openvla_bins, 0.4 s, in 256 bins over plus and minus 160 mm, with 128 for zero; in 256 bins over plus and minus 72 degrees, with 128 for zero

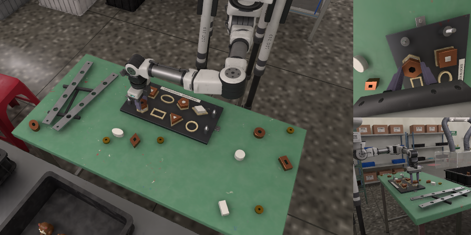R -152 -65 1237, 0 58 81, 42 -74 53, 43. Base. Camera 1023, 0 -58 -81

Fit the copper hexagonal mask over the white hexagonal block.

128 133 134 128 128 128 77 128 128 128
